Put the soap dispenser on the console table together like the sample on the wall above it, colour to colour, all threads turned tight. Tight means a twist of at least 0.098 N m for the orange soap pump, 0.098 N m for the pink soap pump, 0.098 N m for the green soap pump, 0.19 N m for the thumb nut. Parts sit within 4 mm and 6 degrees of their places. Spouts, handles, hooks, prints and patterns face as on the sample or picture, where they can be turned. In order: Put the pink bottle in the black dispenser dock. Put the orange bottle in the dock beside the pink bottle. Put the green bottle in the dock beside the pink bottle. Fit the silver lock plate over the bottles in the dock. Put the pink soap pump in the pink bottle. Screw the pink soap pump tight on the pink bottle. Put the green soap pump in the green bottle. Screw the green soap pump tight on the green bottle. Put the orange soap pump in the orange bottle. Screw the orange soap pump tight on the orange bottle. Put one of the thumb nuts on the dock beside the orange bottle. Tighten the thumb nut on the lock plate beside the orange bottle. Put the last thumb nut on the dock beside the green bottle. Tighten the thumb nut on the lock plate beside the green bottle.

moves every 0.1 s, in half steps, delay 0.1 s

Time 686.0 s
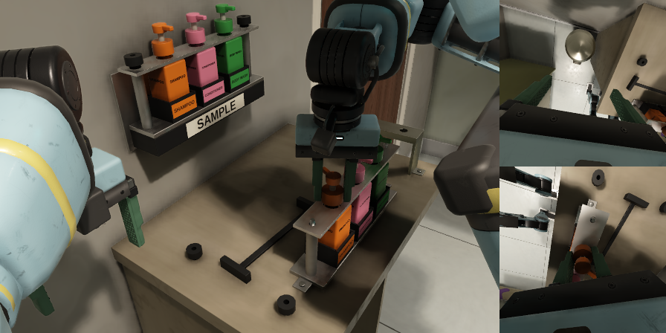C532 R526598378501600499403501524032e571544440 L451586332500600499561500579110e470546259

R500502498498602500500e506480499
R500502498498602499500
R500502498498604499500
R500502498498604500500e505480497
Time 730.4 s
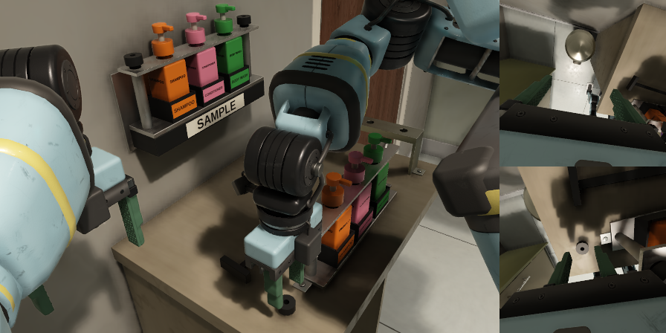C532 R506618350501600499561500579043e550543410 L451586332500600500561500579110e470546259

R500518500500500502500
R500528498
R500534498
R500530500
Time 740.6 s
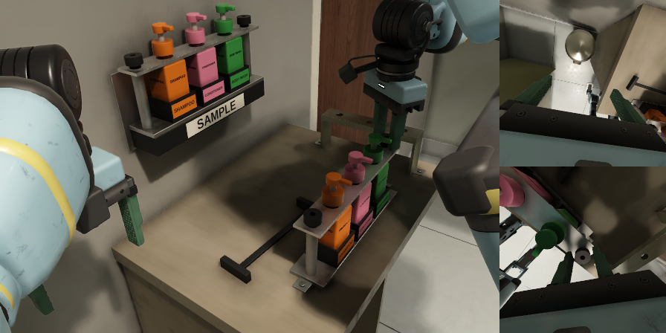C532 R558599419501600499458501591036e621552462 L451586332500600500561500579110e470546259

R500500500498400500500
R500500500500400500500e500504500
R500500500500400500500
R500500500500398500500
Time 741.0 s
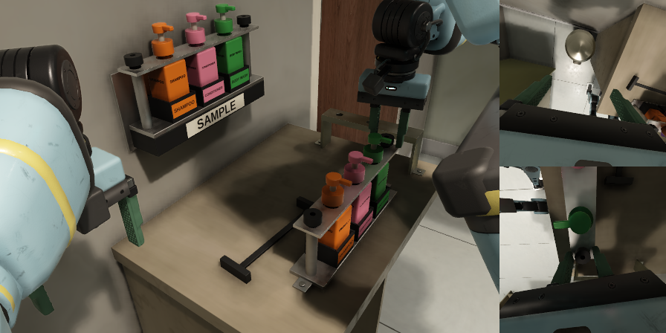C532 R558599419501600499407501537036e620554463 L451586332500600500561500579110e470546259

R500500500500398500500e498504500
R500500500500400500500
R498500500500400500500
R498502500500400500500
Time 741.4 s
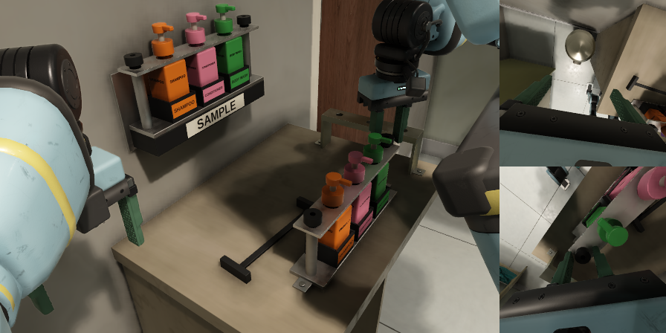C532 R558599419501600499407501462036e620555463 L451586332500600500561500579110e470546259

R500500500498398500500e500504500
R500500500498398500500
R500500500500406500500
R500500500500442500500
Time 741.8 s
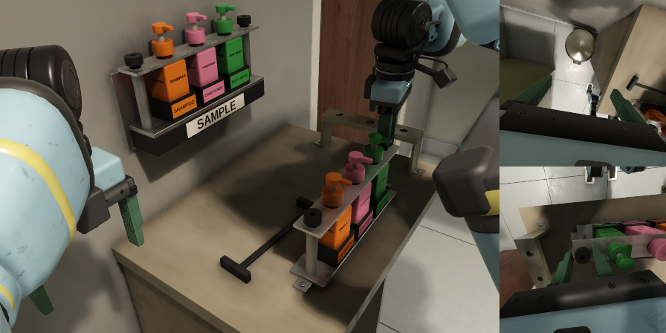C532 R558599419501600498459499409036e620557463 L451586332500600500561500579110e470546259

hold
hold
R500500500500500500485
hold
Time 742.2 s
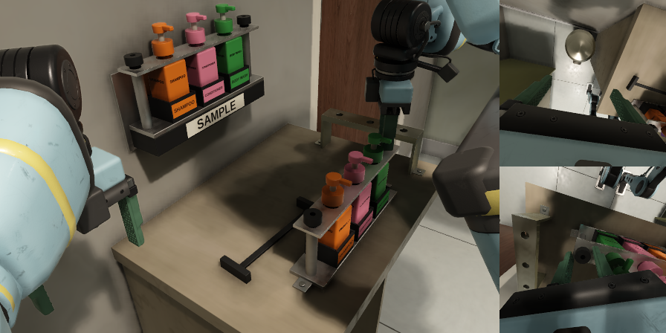C532 R558599419501600499484499401036e619558463 L451586332500600500561500579110e470546259

hold
hold
R500500500500508500500
R500500500502542500493
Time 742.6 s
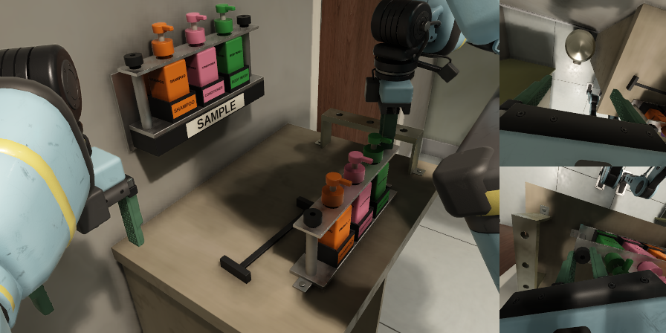C532 R558599419501600499484499401026e619558463 L451586332500600500561500579110e470546259

R500500500502580500504e502486500
R500500500500598500500
R500500500502600500500
R500500500502600500500
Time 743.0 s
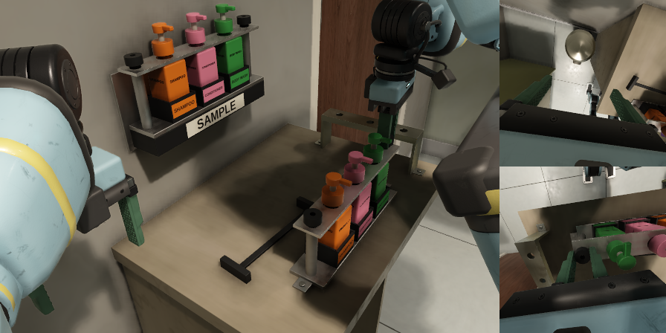C532 R558599419501600498438499421026e620557463 L451586332500600500561500579110e470546259

R500500500500600500500e500490498
R500500500500600500500
R500500500501602498500
R500500500500602498500e498490499
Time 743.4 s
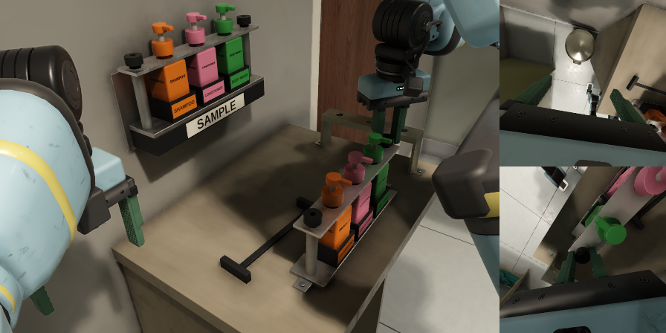C532 R558599419500600499401500485026e621555463 L451586332500600499561500579110e470547259

R500500500500600498500
R500500500500600498500
R500500500500602498500e500492498
R500500500500602498500
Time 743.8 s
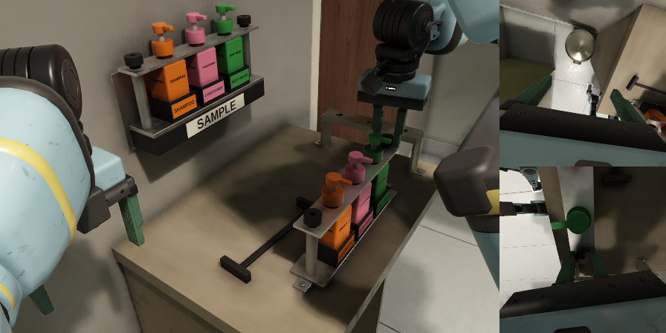C532 R558599419500600499418501557026e621554463 L451586332500600500561500579110e470546259

R500500500500602498500
R500500500500602498500e497488497
R500500500500600498500
R498500500500600498500
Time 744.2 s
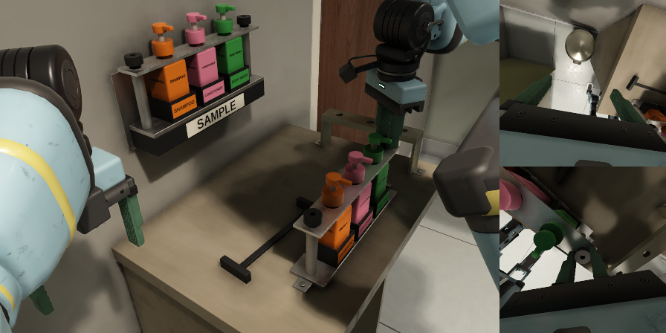C532 R558599419500600499481501598026e621552462 L451586332500600500561500579110e470546259

R498500500500602498500e500492500
R498500500500602500500
R498502500500600500500e501486498
R498502500500600500500
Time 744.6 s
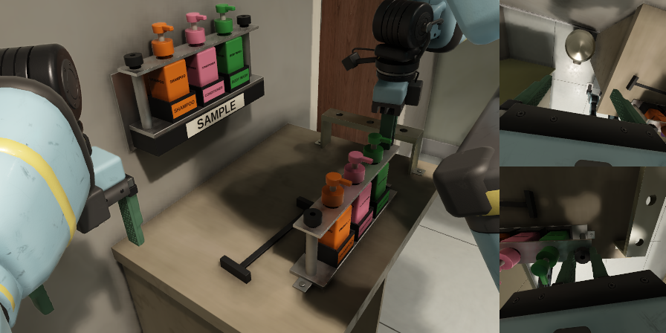C532 R558599419501600499554500584026e621550462 L451586332500600500561500579110e470546259

R498502500500600500500
R499502502500602500500
R499502502500594500500e501490498
R500502502500558500500
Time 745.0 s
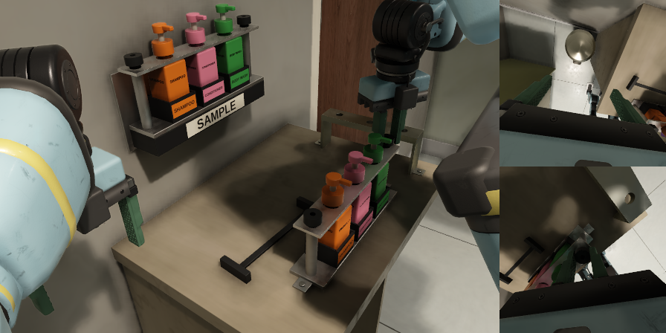C532 R558599419501600499597500524026e621548462 L451586332500600500561500579110e470546259

R500500502500522500500
hold
hold
R500500502500498500511
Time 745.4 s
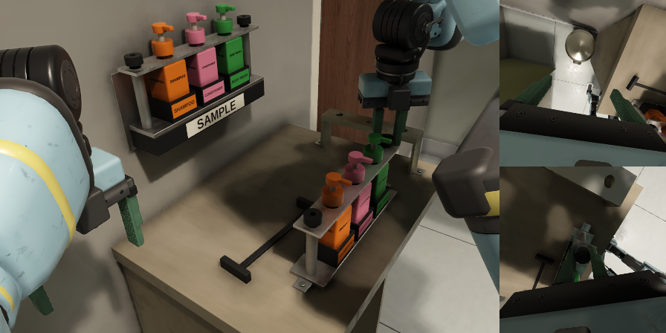C532 R558599419501600499600499497026e622547462 L451586332500600500561500579110e470547259

hold
hold
hold
R500500500500492500500
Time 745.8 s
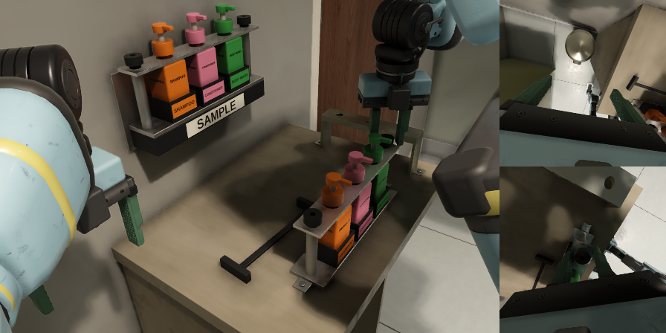C532 R558599419501600499600499498037e622547462 L451586332500600500561500579110e470546259

R500502500500458500500
R500502500500420500500
R500500500500402500500
R500500500500400500500e498504500
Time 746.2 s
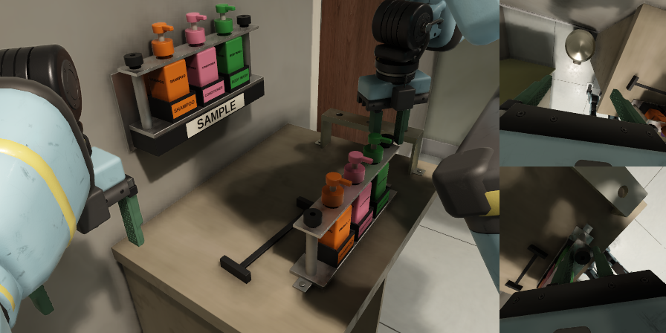C532 R558600419501600499596500529037e622549462 L451586332500600500561500579110e470546259

R500500500500400500500
R500500500500400500500
R500500500500398500500
R500500500498398500500e500504500
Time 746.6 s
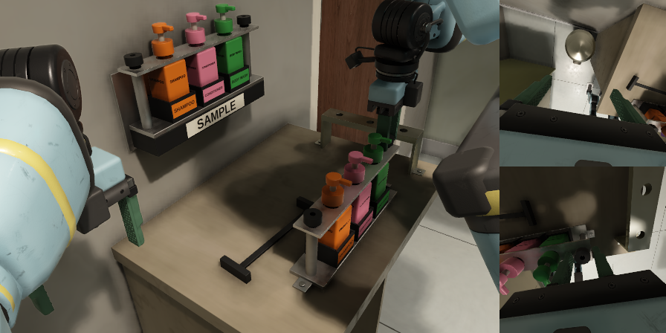C532 R558599419501600499550500587037e621550462 L451586332500600500561500579110e470546259

R500500500498400500500
R500500500500400502500
R500500500500400502500
R500500500500400500500e498506500
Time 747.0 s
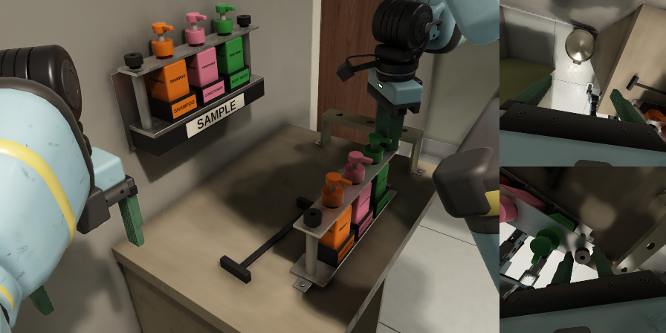C532 R558599419501600499476501597037e621552462 L451586332500600500561500579110e470546259

R500500500500400500500
R500500500500398500500
R500500500500398500500e499506502
R498500500500400500500
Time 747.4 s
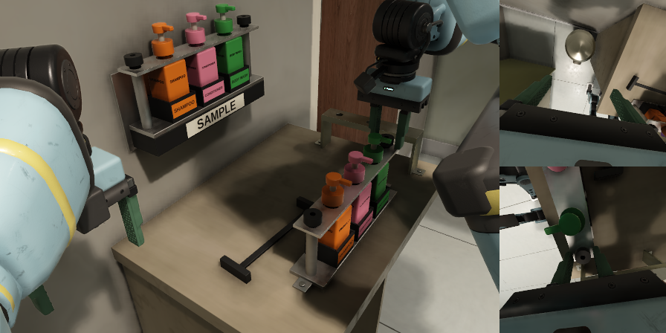C532 R558599419501600499415501553037e621554463 L451586332500600500561500579110e470546259

R500500500500400500500
R500500500500400500500e498506500
R500500500500398500500
R500500500500400500500
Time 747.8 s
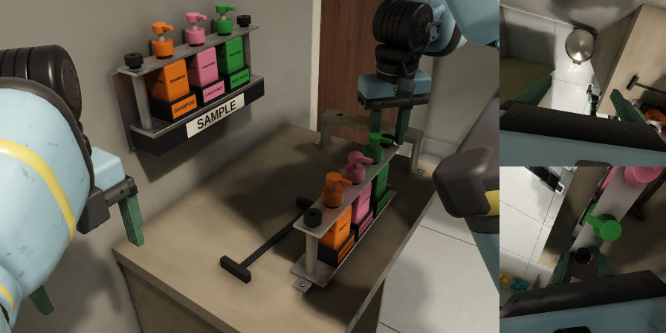C532 R558599419501600499402500481037e620556463 L451586332500600500561500579110e470546259

R498500500500400500500e498504500
R498500500500400500500
R500500500500398500500
R502500500500406500500e500504500
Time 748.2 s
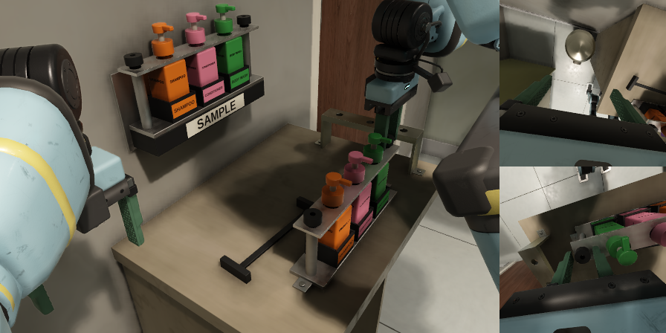C532 R558599419501600499442500418037e620557463 L451586332500600500561500579110e470546259

R500500500500442500500
R500500500500480500500
hold
R500500500500500500485
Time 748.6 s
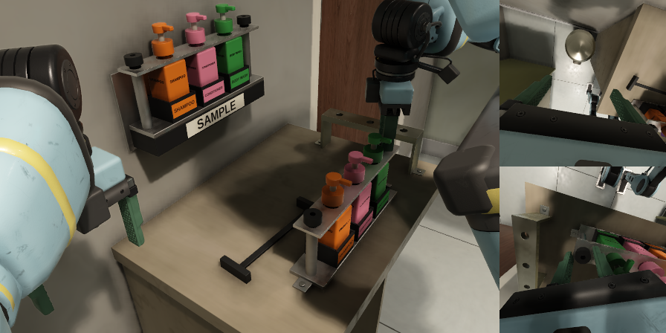C532 R558599419501600499484499401037e620558463 L451586332500600500561500579110e470546259

hold
hold
R500500500500500500494
R500500500500508500500
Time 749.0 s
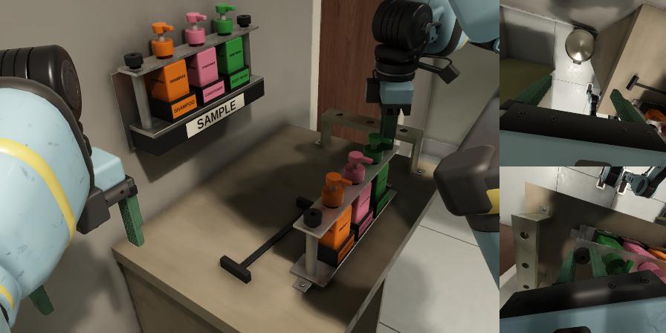C532 R558599419501600499484499401025e620558463 L451586332500600500561500579110e470546259

R500500500500542500500
R500500500500580500500
R500500500500598500500e500490498
R500500500500600500500
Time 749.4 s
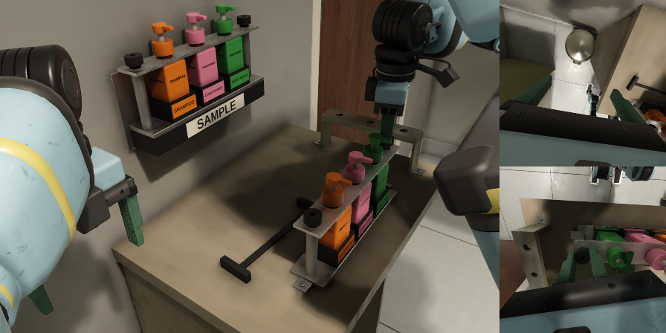C532 R558599419501600499454500411025e620558463 L451586332500600500561500579110e470546259

R500500500500600500500
R500500500500600498500e500492500
R500500500500602498500
R500500500500600500500
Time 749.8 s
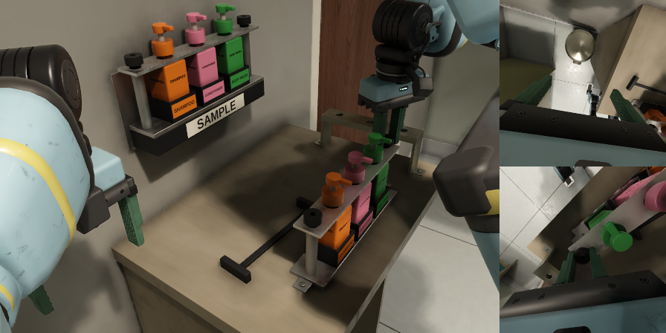C532 R558599419501600499406500467025e620556463 L451586332500600500561500579110e470547259

R500500500502600500500e500488500
R500500500502600500500
R500500500500600500500
R500500500500602500500e501490498
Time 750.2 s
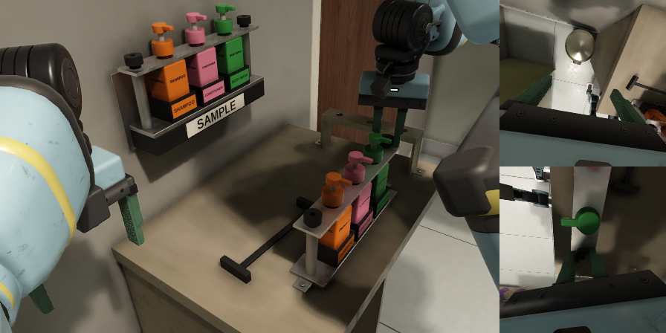C532 R558600419501600499409501541025e620554463 L451586332500600500561500579110e470546259

R500500500500602500500
R500500500500600500500
R500500500500602500500
R500500500500602500500e504488499
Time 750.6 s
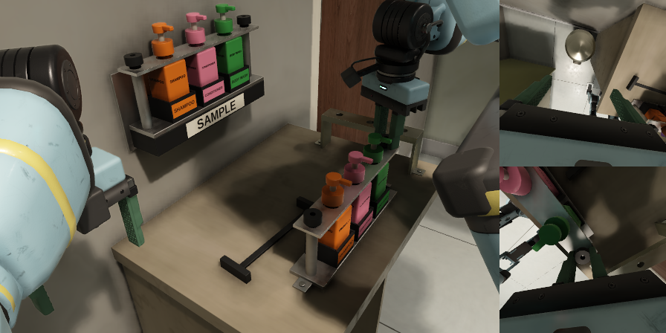C532 R558600419501600499462501593025e621553462 L451586332500600500561500579110e470546259

R500500500500600498500
R500500500500600498500
R500500500500602500500
R500500500500602500500e501488498
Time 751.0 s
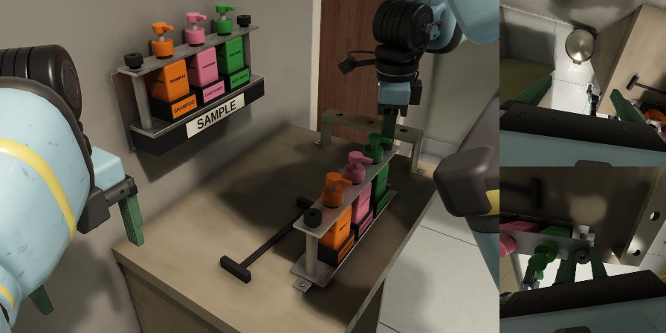C532 R558600419501600499537501593025e621551462 L451586332500600500561500579110e470546259

R500500500500600498500
R500500500500600498500
R500500500500602500500e501488498
R500500500500594500500
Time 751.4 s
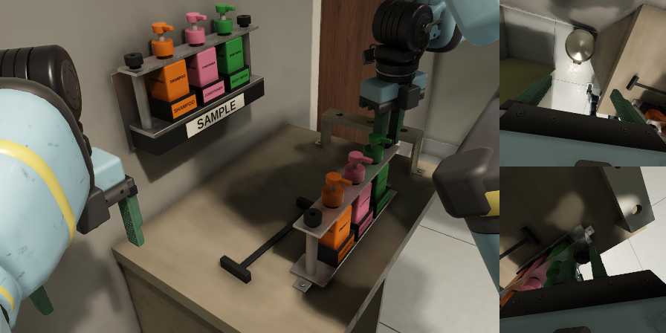C532 R558600419501600499591500542025e621549462 L451586332500600500561500579110e470547259

R500500500500558500500
R500500500500522498500
hold
hold
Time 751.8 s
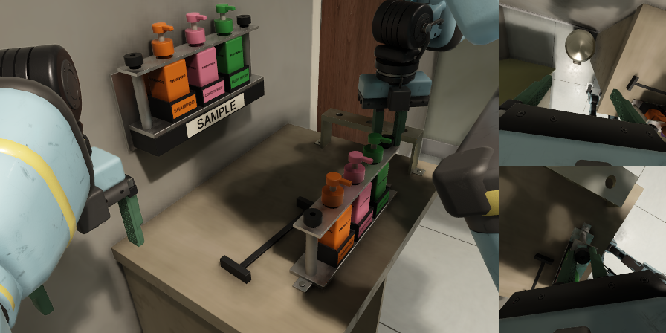C532 R558600419501600499600499498025e622548462 L451586332500600500561500579110e470546259

R500500500500500500512
hold
hold
hold
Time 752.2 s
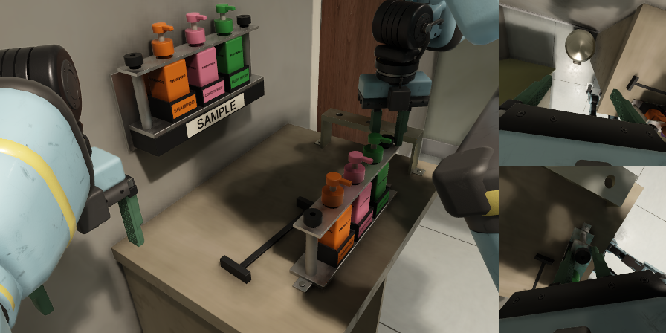C532 R558600419500600499600500498037e622548462 L451586332500600500561500579110e470546259

R500500500500492500500
R500500500500456500500
R500500500500420500500
R500500502500404500500e498506500
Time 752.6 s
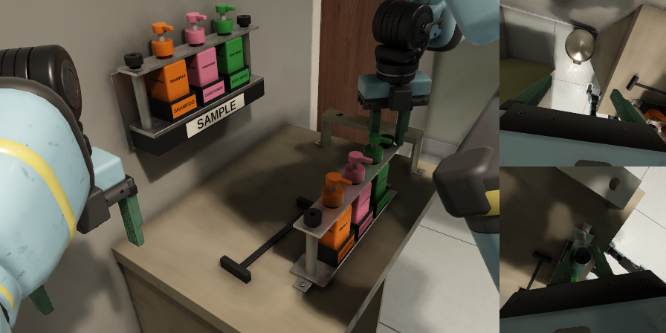C532 R558600419501600499599500512037e622548462 L451586332500600500561500579110e470546259

R500500500500400500500
R500500500500398500500
R500502500500398500500e498506500
R500500500500400500500
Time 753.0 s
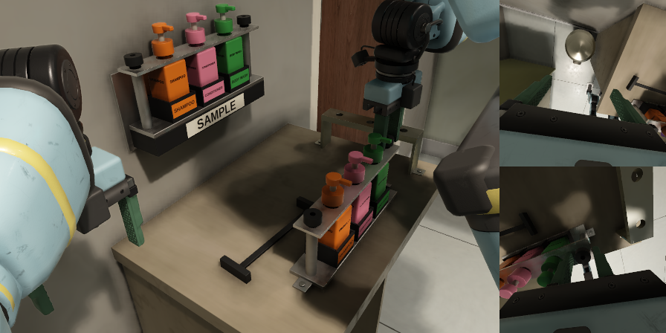C532 R558600419501600499565500576037e621550462 L451586332500600500561500579110e470546259

R500498500500400500500
R500500500498398500500e500504500
R500502500498400500500
R500500500500400502500
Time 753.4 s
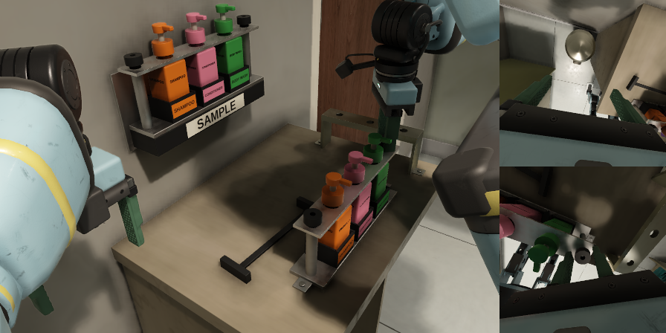C532 R558600419501600499494501600037e621551462 L451586332500600500561500579110e470546259

R500500500500400500500
R500500502500398500500e500504500
R500500500498398500500
R500500500500400500500
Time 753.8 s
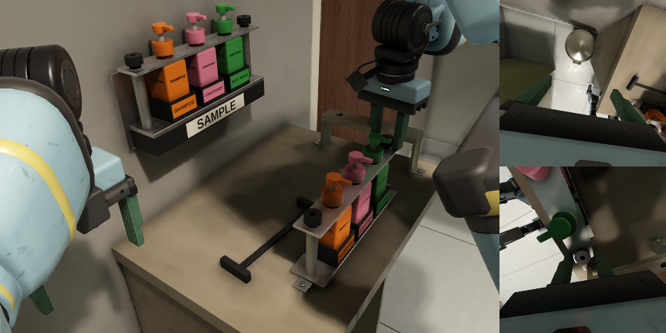C532 R558600419501600499427501568037e621553462 L451586332500600500561500579110e470546259

R500500500500400500500
R500500500500400500500e498506500
R500500500500400500500
R498500500500400500500
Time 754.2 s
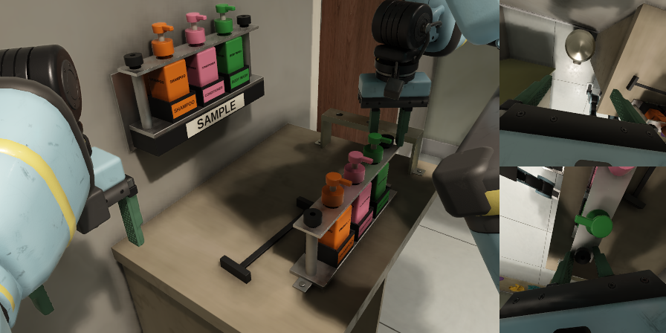C532 R558600419501600499400501499037e620555463 L451586332500600500561500579110e470546259

R498500500498398500500e498508500
R500500500498398500500
R500500500500398500500e500506502
R500500500500400500500
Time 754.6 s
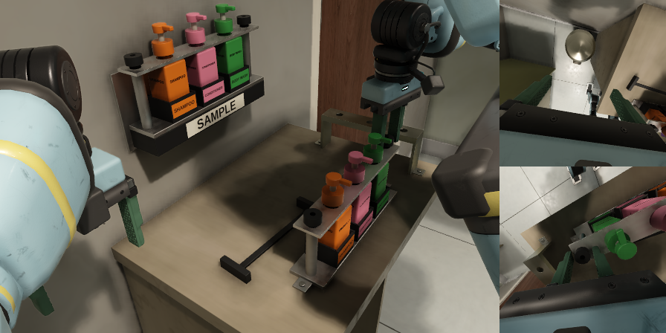C532 R558600419501600499428500430037e620557463 L451586332500600499561500579110e470547259

R500500500500406500500
R500500500500442500500
R500500498500480500500e502496501
hold
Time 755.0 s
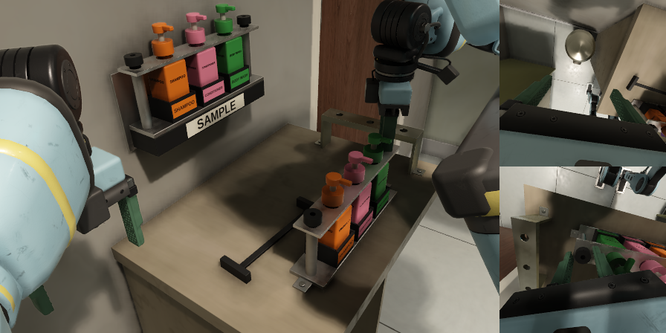C532 R558600419501600499483499401037e619559463 L451586332500600500561500579110e470547259

R500500500500500500485
hold
hold
R500500500500502500494
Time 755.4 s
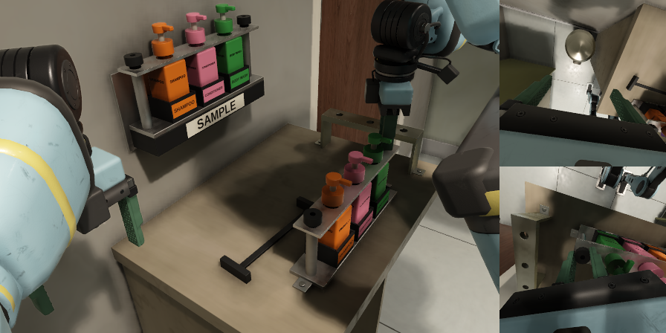C532 R558600419501600499484499401025e619558463 L451586332500600500561500579110e470546259

hold
hold
R500500500500544500500
R500500500500586500500
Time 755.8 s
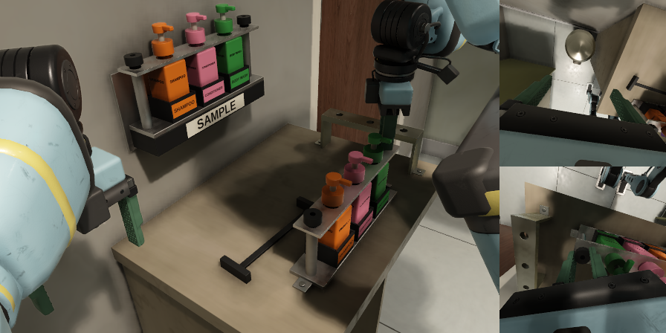C532 R558600419501600499484499401025e619558463 L451586332500600500561500579110e470546259

R500500500500602500500e504488499
R500500500500604500500
R500500500502604500500
R500500500501604498500
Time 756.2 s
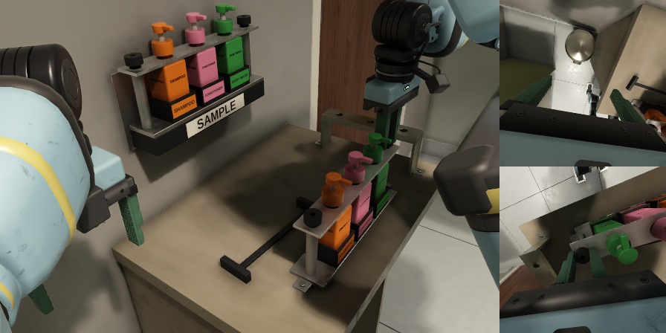C532 R558600419500600499423499436025e620556463 L451586332500600500561500579110e470546259

R500500500500604498500e500488500
R500500500500604500500
R500500500500604500500
R500500500500604500500
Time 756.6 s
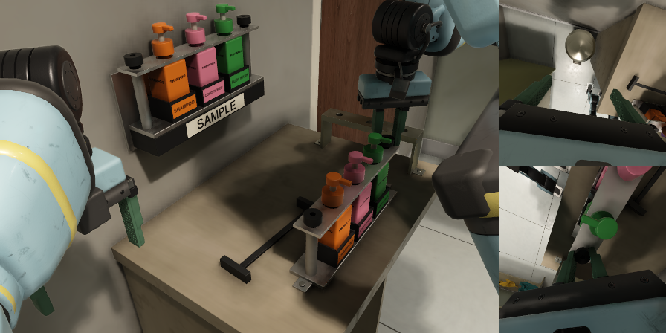C532 R558600419501600499400501508025e620555463 L451586332500600499561500579110e470547259

R500500500500604500500e501488498
R500500500500604498500
R500500500500604498500
R500500500500604500500e500494498
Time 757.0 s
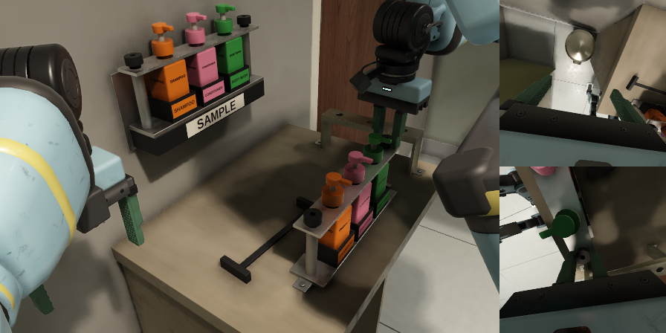C532 R558600419501600499436501577025e621553462 L451586332500600500561500579110e470546259

R498500500500604500500
R498500500500604500500e500490498
R498500500500604500500
R498500500500604500500
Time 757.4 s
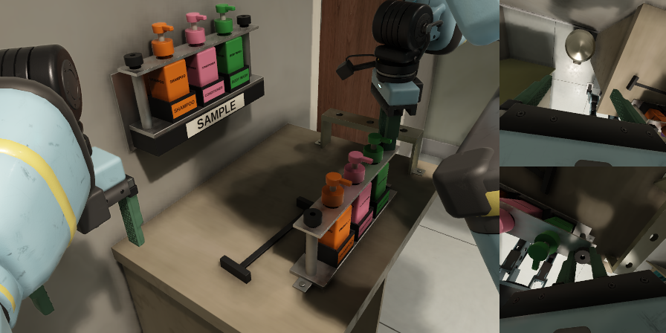C532 R558600419501600499508501600025e621552462 L451586332500600500561500579110e470546259

R498500500500604500500e504488499
R498500500500600500500
R498500500500580498500
R498500500500558498500
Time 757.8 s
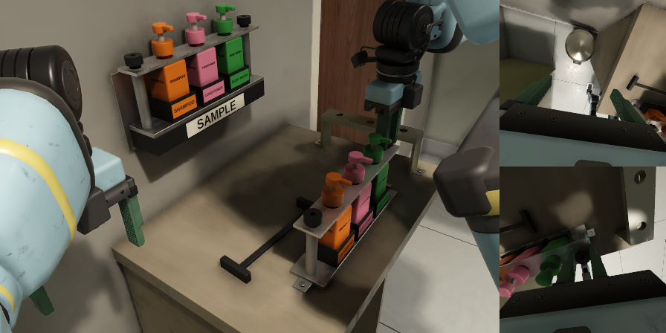C532 R558600419500600499576501565025e622550462 L451586332500600500561500579110e470546259

R499500502501548498500
R499500502501546498500
R499500502501546498500e500490500
R499500502501546498500
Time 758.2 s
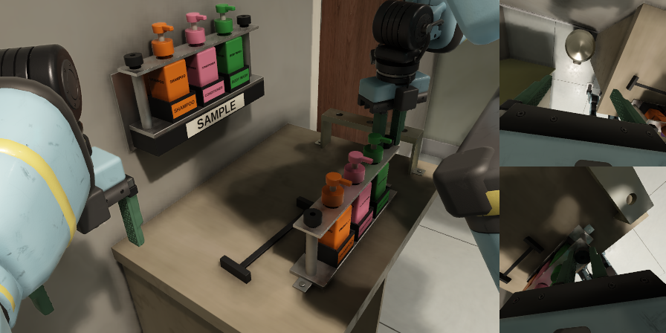C532 R558600419500600499595500531025e622549462 L451586332500600500561500579110e470546259

R499500502500546498500
R499500502500544498500
R500500500500482500500
hold
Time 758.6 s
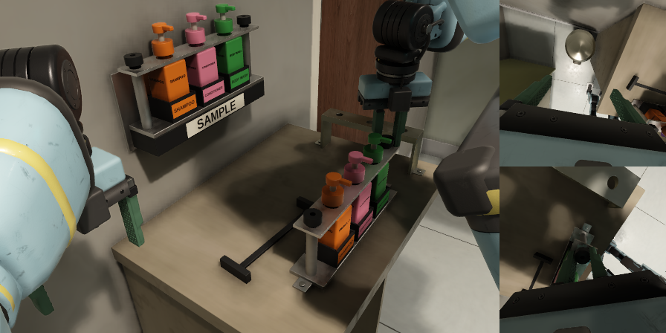C532 R558600419500600499600500498025e622548462 L451586332500600500561500579110e470546259

hold
hold
hold
R500500500500506500500
R500500500500514500500
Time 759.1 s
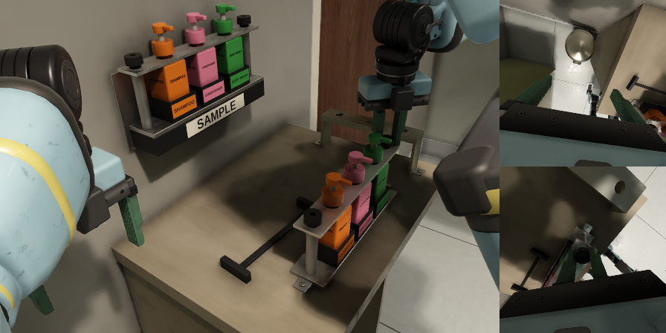C532 R558600419500600499599500513025e622549462 L451586332500600500561500579110e470546259

R500500500500518500500
R500500500500516500500
R500500500500510500500
R500500500500506500500
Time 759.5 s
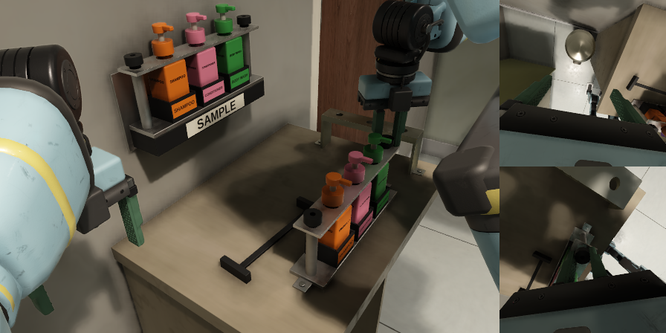C532 R558600419500600499600500503025e622549462 L451586332500600500561500579110e470546259

hold
hold
R500500500500502500514
hold
